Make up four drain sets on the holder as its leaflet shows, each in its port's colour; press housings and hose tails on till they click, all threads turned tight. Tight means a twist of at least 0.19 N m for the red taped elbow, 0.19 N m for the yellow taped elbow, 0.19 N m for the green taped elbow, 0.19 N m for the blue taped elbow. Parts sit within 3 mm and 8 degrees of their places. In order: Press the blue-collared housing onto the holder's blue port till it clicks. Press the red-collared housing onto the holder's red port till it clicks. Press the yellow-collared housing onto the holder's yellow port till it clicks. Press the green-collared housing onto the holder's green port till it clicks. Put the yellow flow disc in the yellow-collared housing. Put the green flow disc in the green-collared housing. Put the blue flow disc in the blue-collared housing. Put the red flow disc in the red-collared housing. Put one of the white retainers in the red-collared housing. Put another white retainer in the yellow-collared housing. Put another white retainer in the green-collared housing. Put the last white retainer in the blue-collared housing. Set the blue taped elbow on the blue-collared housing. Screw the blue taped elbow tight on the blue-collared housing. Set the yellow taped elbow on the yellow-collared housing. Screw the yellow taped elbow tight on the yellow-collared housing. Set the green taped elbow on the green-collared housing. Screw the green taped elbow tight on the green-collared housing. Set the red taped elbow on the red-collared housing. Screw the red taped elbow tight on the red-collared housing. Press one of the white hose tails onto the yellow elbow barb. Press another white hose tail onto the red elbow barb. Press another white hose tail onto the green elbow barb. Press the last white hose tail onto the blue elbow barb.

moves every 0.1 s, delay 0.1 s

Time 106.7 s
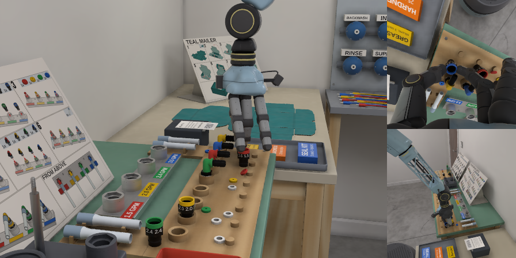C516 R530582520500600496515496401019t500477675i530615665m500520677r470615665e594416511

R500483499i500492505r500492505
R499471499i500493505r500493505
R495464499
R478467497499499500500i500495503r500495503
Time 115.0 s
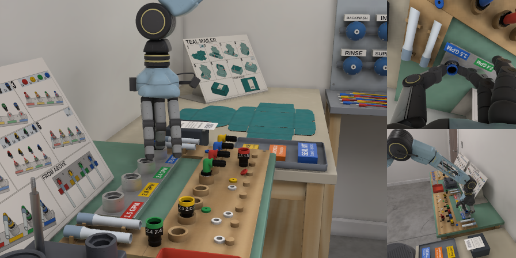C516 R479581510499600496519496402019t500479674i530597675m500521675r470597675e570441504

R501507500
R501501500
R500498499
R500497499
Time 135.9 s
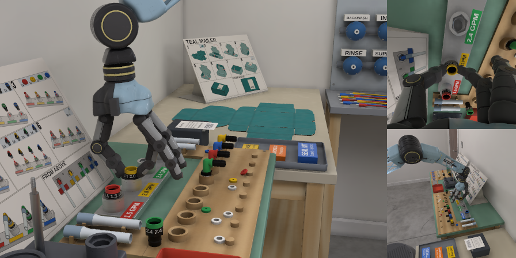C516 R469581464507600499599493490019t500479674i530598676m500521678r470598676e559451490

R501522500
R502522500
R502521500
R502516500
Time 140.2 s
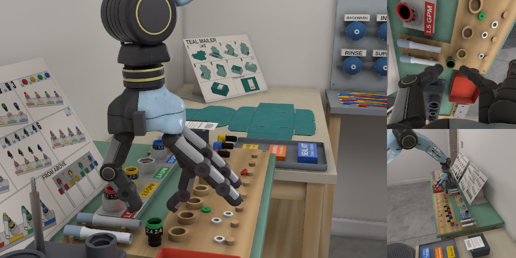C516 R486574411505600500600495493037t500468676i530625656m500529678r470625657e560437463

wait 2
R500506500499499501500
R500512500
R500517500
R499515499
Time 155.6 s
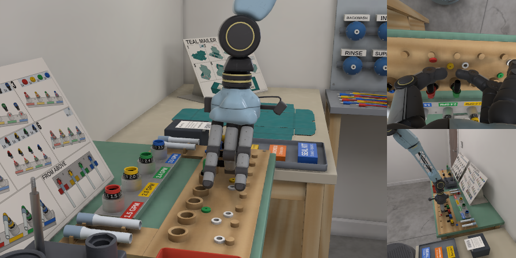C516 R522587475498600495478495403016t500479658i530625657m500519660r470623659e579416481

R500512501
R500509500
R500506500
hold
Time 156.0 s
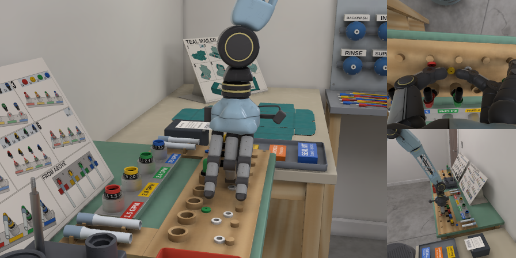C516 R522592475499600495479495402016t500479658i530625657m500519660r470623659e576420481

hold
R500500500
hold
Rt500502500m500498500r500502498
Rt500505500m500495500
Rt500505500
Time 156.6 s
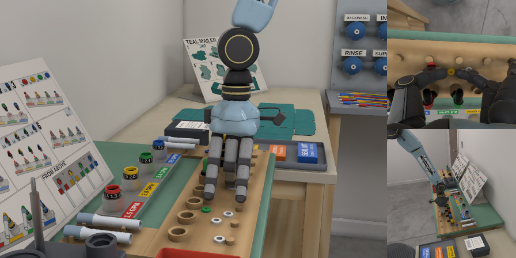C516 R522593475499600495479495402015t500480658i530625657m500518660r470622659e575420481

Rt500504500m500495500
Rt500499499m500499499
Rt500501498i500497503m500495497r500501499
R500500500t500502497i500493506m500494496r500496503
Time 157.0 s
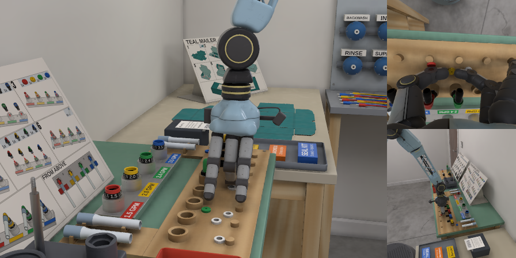C516 R522592475499600495479495402010t500482658i530625657m500516660r470622660e576420481

R500494500t500503498i500493506r500492506
R500487500t500504498i500492506r500492506
R500478500i500492506r500495504
R498472500i500492506r500499501
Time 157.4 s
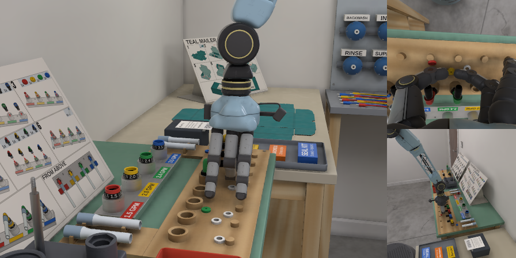C516 R522589475499600495479495402010t500481658i530616664m500515660r470609669e577418481

R490466498i500492505
R479465495i500492505r500499500
R464474492i500492505
R453486490i500492505
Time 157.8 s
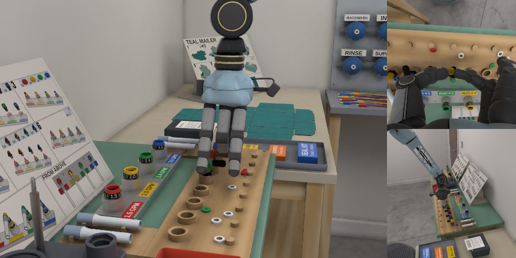C516 R516576474498600495479495402010t500481658i530607670m500515660r470607671e583411480

R447496488i500492504r500503498
R446499488
R447500488
R447500488i500496501
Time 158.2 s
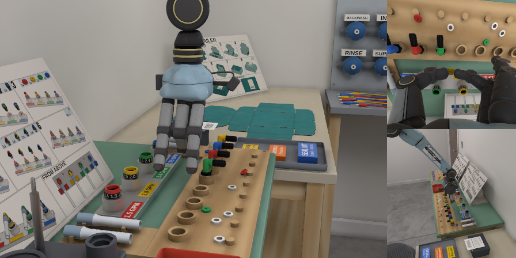C516 R495573469499600495479495402010t500481658i530598675m500515660r470604673e576418477

R450502488
R454503490
R462506492
R471508494
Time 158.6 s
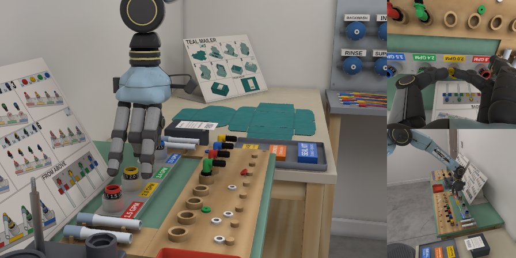C516 R475574465500600495479495402010t500481658i530594676m500515660r470604673e566430474

R483508496
R493507498
hold
hold
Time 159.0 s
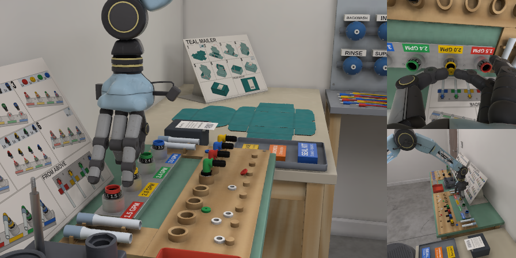C516 R469577463499600495479495402010t500481658i530594676m500515660r470604673e561437472

hold
hold
hold
R500504500
R500508500
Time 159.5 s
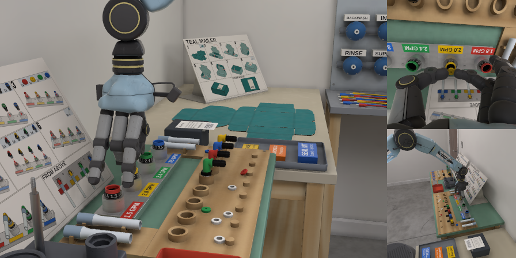C516 R469578463499600495479495402010t500481658i530594676m500515660r470604673e562437472

R500510500
R500507500
R500503500
hold
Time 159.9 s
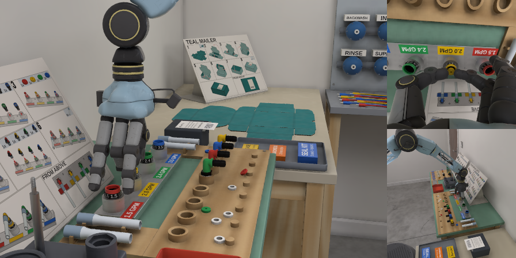C516 R469581463499600495479495402010t500481658i530594676m500515660r470604673e560439472

hold
Rt500502499m500497499r500502499
Rt500500501m500499500r500501500
Rt500499500m500501500
hold
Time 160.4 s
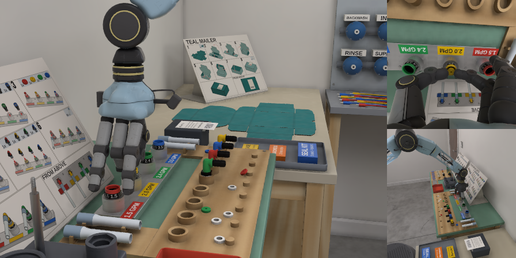C516 R469581463499600495479495402010t500481658i530594676m500515660r470605672e560439472

Rt500498500m500502500
Rt500498500i500502499m500503500r500502499
Rt500497500i500504498r500503498
Rt500497500
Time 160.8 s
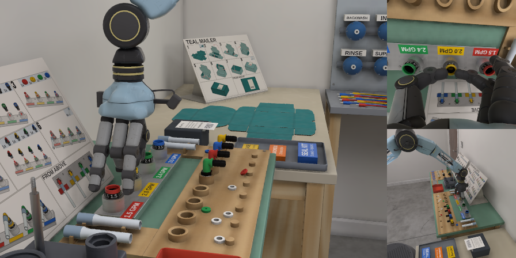C516 R469581463499600495479495402015t500480658i530595675m500518660r470605672e560439472

R500496500
R500489500t500498500
R507485496500501501500t500500501i500509496r500506496
R520489488500503503500t500501500i500517491r500511492
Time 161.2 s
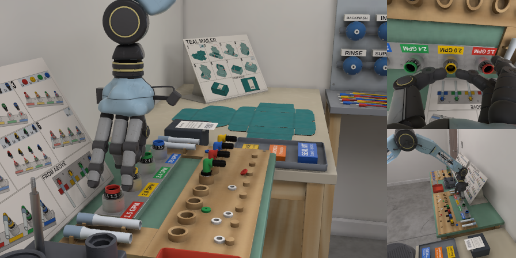C516 R469578463499600495479495402017t500478658i530598674m500518660r470607671e561438472

R533494479500505505500i500516491r500514490
R543497473500506506500i500515490r500510492
R547499471500506506500i500512491
R549501470500506507500r500505495
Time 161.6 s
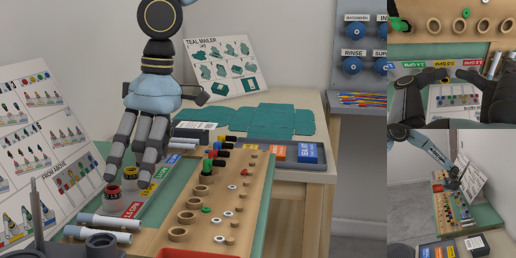C516 R483576455491599495472493404017t500478658i530618663m500518660r470620661e568426468

R547504471500507507500i500505496r500503497
R545509472501507506500
R536515477501505504500
R525521484500503503500i500502498
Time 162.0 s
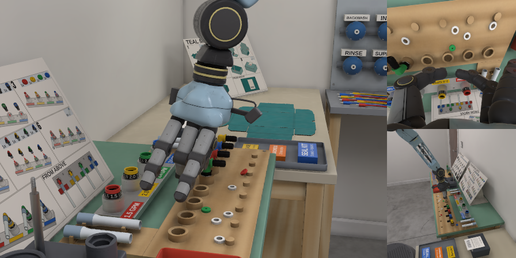C516 R502579443481598497464490407017t500478658i530623658m500518660r470624658e576414457

R514521492i500502498
R506516497
R501509498
hold
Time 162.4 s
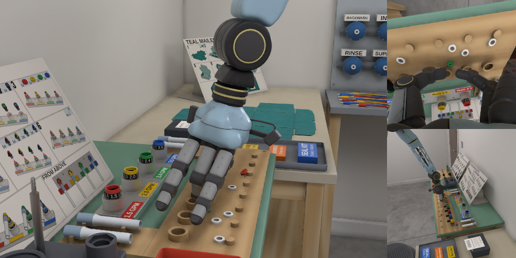C516 R507586440479598497462489408017t500478658i530623659m500518660r470624657e575415450

hold
hold
hold
hold
R501505500
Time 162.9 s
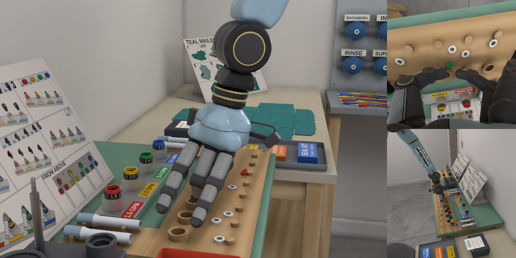C516 R507586440479598497463489408017t500478658i530623659m500518660r470624657e574416450

R501510500501501500500
R500514500
R499512500500500500500
R500509501
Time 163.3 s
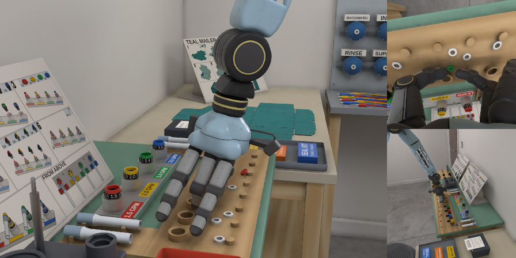C516 R507590440479598498462490408017t500478658i530623659m500518660r470624657e572418449

R500505501
hold
R500501499
hold
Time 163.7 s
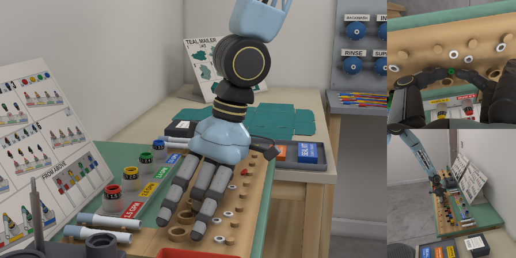C516 R507592440479598498462490408016t500479657i530623659m500518660r470624657e571420449

Rt500500501
Rt500501501i500502498m500498500
Rt500504501m500495500
R500501500
Rt500504500m500495500
Rt500499500m500499500
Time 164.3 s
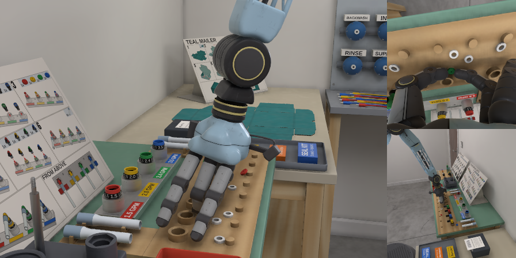C516 R507592440479598498462490408010t500481658i530622660m500515660r470624657e571420449

Rt500500499i500502498m500496497r500498501
Rt500502499i500497502m500494496r500493506
Rt500502499i500493506r500492506
R500500500t500503499i500492506r500492506
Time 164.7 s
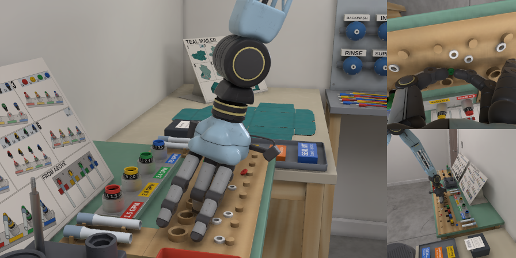C516 R507592440479598498462490408010t500481657i530620661m500514660r470622659e571420449

R500495500i500494504r500492506
R500488500i500495503r500492505
R500478500i500493504r500492505
R499473502i500494504m500496499r500492505
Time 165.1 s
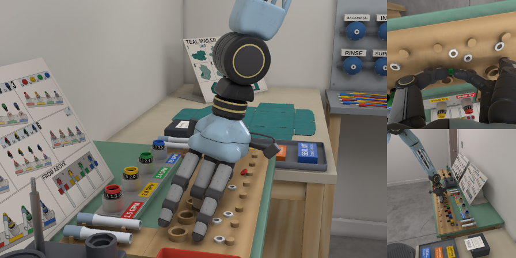C516 R507590440479598498462490408010t500481658i530610668m500514660r470612667e572419449

R492471512500499500500t500502499i500496502m500497499
R485474524500498499500i500499500r500499501
R476483536500496499500i500502498r500502499
R471493542500495500500i500504498r500503498e495509538
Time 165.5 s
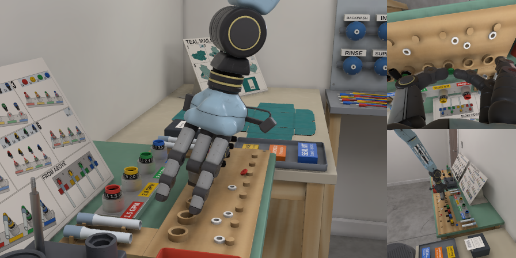C516 R504579445479598498463490407010t500481658i530604672m500514660r470605671e578412455

R469500545500495500500i500502499m500496498r500501499e492515539
R469500545499496500500t500503499i500498501m500495498r500498501e492516539
R470500546499496500500i500496502r500496503e493518539
R470500544500495501500i500494503m500494497r500494504e494519538
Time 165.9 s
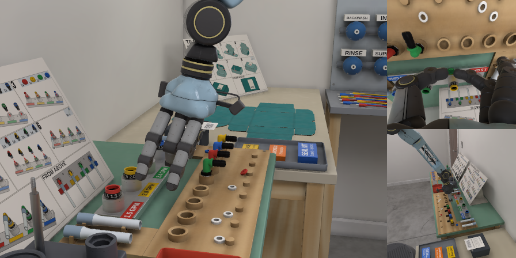C516 R492578462480598496470490405010t500481658i530607670m500514660r470606670e575417470

R472501541500495501500t500504498i500493504r500492504e495520535
R474499538500496501500i500492504
R479499532500497500500m500494497r500495502
R484500525500498500500
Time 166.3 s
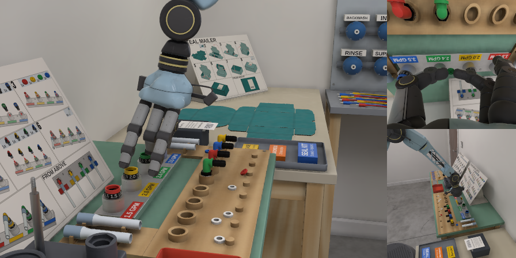C516 R480578479480598495476490403009t500481658i530599674m500514660r470598675e573425484

R489500515
R494500508500499501500m500495497r500499501
R498500503t500503499i500503499m500496499r500503499
Ri500508496m500497499r500508496
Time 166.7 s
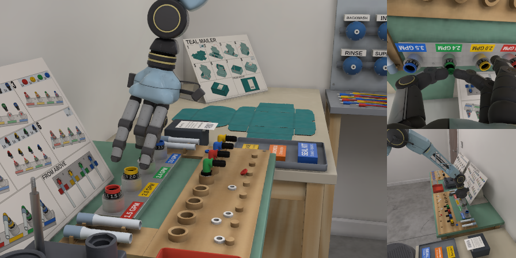C516 R475578486481598494478490403009t500481658i530596675m500514660r470596675e572429489

Ri500510495r500510495
Rt500502499i500509495m500496498r500509495
hold
Ri500504497r500504497
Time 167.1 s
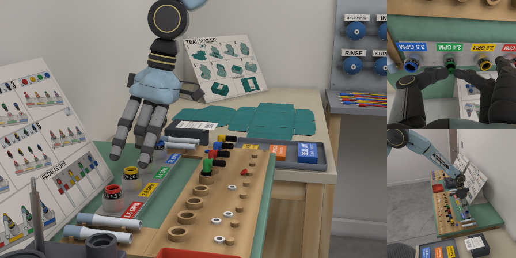C516 R475578486480598494479490403009t500482658i530606671m500514661r470606671e572429490

hold
hold
R499503500
R498507500
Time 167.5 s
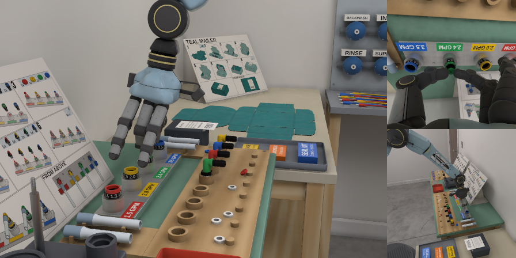C516 R475578486480598494479490403009t500482658i530609668m500514661r470609668e572429490

R499508500
R500506500
hold
R500501500
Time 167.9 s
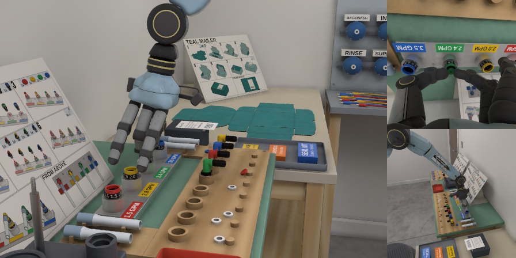C516 R474580486480598494479490403009t500482658i530610668m500514661r470610668e570431490

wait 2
Rm500497498
Rt500501500m500499500
Rt500499500m500501500
hold
Rt500498500m500502500
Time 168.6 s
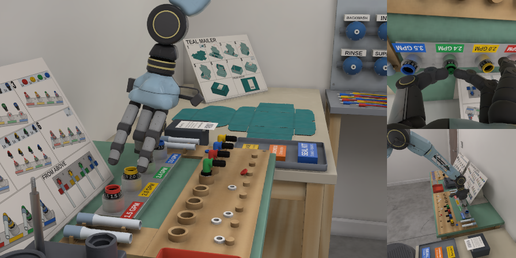C516 R474580487480598494479490403009t500482658i530610668m500514661r470610668e570431490

Rt500498500
Rt500496500m500503500
Rt500496500m500503500
Rt500496500
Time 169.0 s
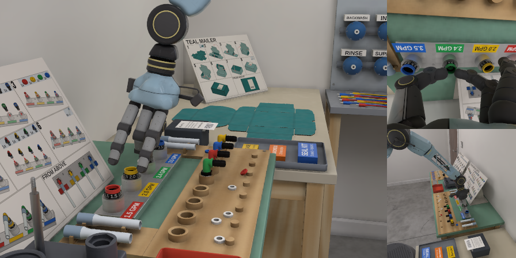C516 R474580486480598494479490403013t500480658i530610668m500517661r470610668e570431490

Rt500497500
R500499500t500499500i500504497r500504497
R500493500t500502500i500509494m500501499r500509494
R502487501i500510493r500510493
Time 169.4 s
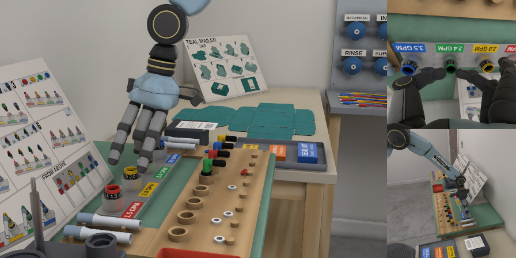C516 R474580487480598494479490403019t500476658i530610668m500519661r470610668e570431490

R509486509500502499500i500509493m500500499r500509493
R519491519500504497500i500507495r500507495
R528496530500506496500i500505496r500505496
R534499535500507495500
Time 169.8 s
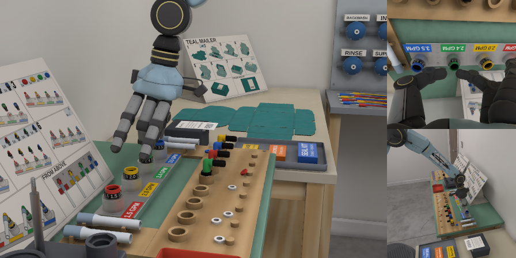C516 R478576490482598495476490403017t500478658i530622659m500519660r470622659e574427491

R537499538500507494500
R537499537499507494500
R538501538499508494500
R537502538499508494500
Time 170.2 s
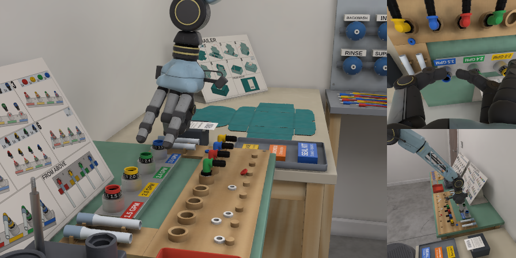C516 R492576505488599496466492406017t500478658i530624657m500519660r470624657e580423497

R535508535500507494500
R529514531500506495500
R521520522499504496500
R513522514
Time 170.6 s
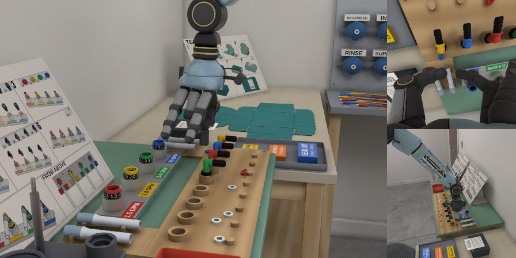C516 R506579520495600496456494410017t500478658i530624657m500519660r470624657e584422504

R507518507500501499500
R503512502
R500505500
hold
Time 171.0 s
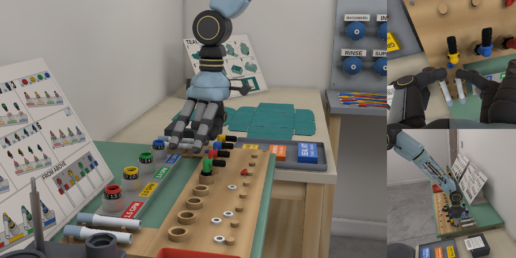C516 R510586523497600495454494411017t500478658i530624657m500519660r470624657e583426508

hold
hold
hold
R500505500
R500510500500500499500
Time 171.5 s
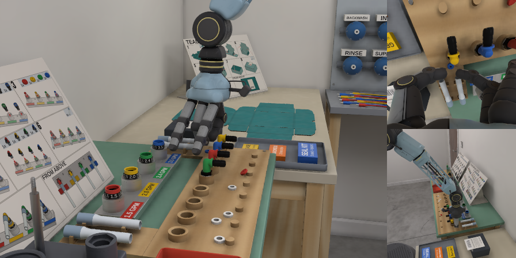C516 R510586524497600496454495411017t500478658i530624657m500519660r470624657e582427508

R500514500
R499514500
R500510500
R500506500
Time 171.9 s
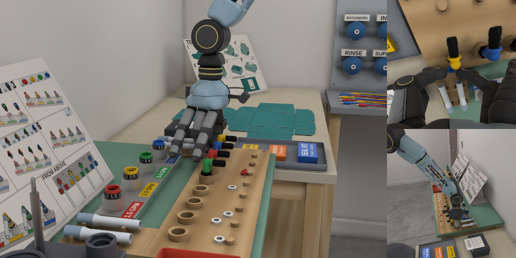C516 R510591524498600496454495411017t500478658i530624657m500519660r470624657e580430508

hold
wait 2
Rt500501500m500498500
Rt500505500m500495500
hold
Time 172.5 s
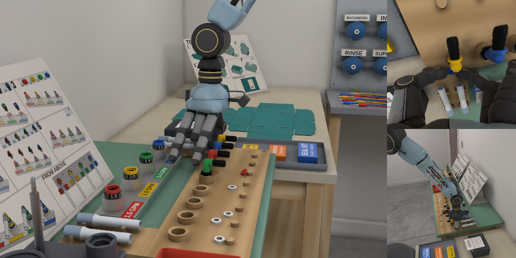C516 R510593524498600496454495411016t500479658i530624657m500518660r470624657e579431508

Rm500495500
Rt500503500m500495500
Rt500500499i500499500m500497498r500499500
Rt500502498i500494505m500495497r500494505
Ri500493506m500495496r500493506
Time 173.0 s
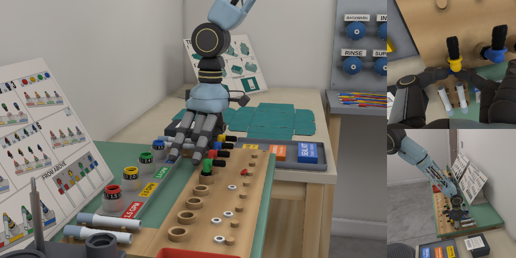C516 R510593524498600496454495411009t500482658i530624658m500515661r470624658e579431508

R500499500t500504498i500492506m500494497r500492506
R500494500i500492506r500492506
R500487500i500492506r500492506
R500477500i500492505r500492505
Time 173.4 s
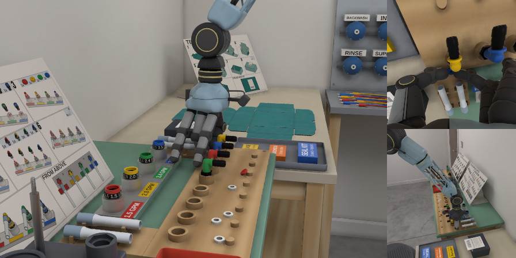C516 R510592524498600496454495411010t500481658i530615665m500514660r470616664e580431508

R498469499i500492505r500492505
R489464495500498500500i500492505r500492505
R478466490500495500500i500492505r500492505
R463476484500491500500i500492504r500492505
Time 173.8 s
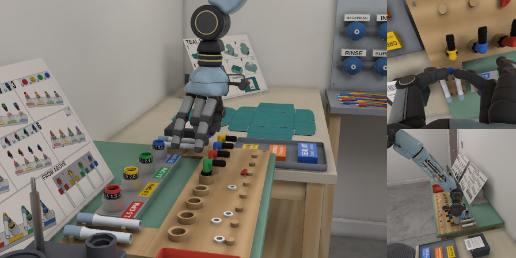C516 R508581523497600496455495411010t500482658i530605671m500514660r470606670e584424506

R454487480500489499500i500494503r500493504
R452497478500488499500
R455502480500489500500i500496502r500498501
R464506483500491501500
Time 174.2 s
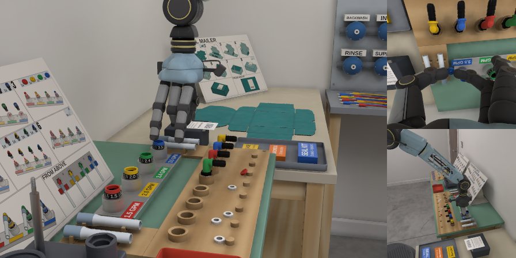C516 R492574516499600496468495405010t500482658i530598675m500514660r470598675e578428502

R473508488500493501500
R484509493
R493507497
hold
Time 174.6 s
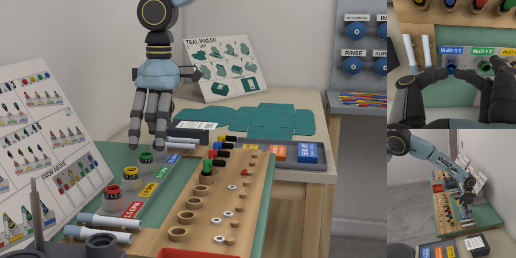C516 R480577510499600495478495403010t500482658i530595676m500514660r470597676e571436500

R500501500
hold
R500501500500499500500
hold
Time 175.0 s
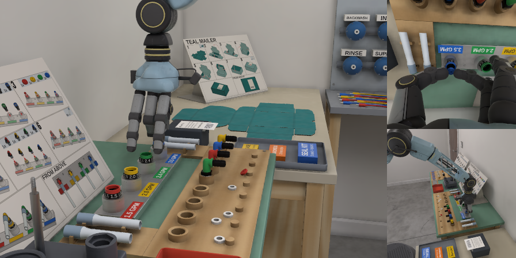C516 R479578510499600495478495403010t500482658i530595677m500514660r470597676e571437500

hold
hold
R501504500
R501508500
R501509500
